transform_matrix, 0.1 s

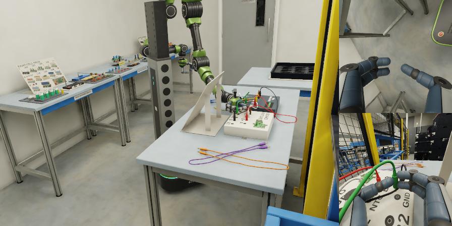R -1 -873 962, -52 -85 -3, -85 52 3, 5, tips 0 -11 128, 12 11 131, -12 10 130. L 257 218 939, 54 0 -84, -84 0 -54, 20, tips 0 19 130, 12 -18 131, -12 -18 131. Base. Camera -840 -2016 1505, 34 87 -36, 92 -38 -7
right matrix: 0.011 -0.853 -0.522 -0.001 -0.038 0.521 -0.852 -0.873 0.999 0.029 -0.026 0.962; gripper: 0.005; thumb: 0.000 -0.011 0.128; index: 0.012 0.011 0.131; middle: -0.012 0.010 0.130
left matrix: -0.005 -0.843 0.538 0.257 -1.000 0.004 -0.004 0.218 0.001 -0.538 -0.843 0.939; gripper: 0.020; thumb: 0.000 0.019 0.130; index: 0.012 -0.018 0.131; middle: -0.012 -0.018 0.131
base: 0.000 0.000 0.000

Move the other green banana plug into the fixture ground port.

right matrix: 0.026 -0.857 -0.515 0.003 -0.017 0.515 -0.857 -0.875 1.000 0.031 -0.001 0.975; gripper: 0.000; thumb: 0.000 -0.003 0.123; index: 0.012 0.003 0.126; middle: -0.012 0.003 0.127
left matrix: -0.005 -0.843 0.537 0.257 -1.000 0.004 -0.004 0.218 0.001 -0.537 -0.843 0.939; thumb: 0.000 0.020 0.130
